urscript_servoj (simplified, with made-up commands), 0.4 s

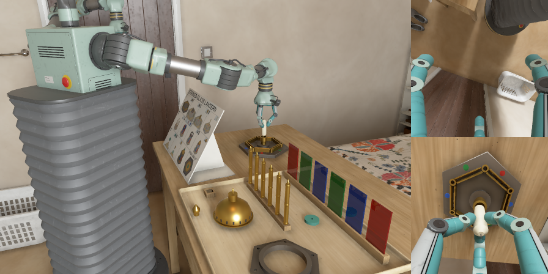R joints 65 48 -60 53 -143 106 28, 565 -499 902, 0 1 -100, -47 88 1, 16, tips 0 -15 146, 15 8 146, -14 8 147. L joints 117 43 -91 114 -106 121 -136, 410 189 1204, 0 0 -100, -98 -22 0, 142, tips 0 82 147, 71 -41 147, -71 -41 147. Torso joints 436. Base. Camera -714 -1067 1371, 77 53 -35, 56 -83 -4
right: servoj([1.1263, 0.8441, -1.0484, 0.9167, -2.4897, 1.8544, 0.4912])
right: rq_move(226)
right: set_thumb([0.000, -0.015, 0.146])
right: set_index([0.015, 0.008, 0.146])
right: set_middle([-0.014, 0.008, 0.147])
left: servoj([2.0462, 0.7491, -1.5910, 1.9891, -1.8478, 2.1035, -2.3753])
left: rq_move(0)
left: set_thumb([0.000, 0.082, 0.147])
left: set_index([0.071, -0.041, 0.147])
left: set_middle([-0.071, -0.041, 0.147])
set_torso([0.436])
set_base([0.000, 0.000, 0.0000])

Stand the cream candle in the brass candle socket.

right: servoj([1.1199, 0.8328, -1.0424, 0.8782, -2.4735, 1.8429, 0.4682])
right: rq_move(252)
right: set_thumb([0.000, -0.007, 0.142])
right: set_index([0.004, 0.002, 0.141])
right: set_middle([-0.003, 0.002, 0.141])
set_base([0.000, 0.000, 0.0001])
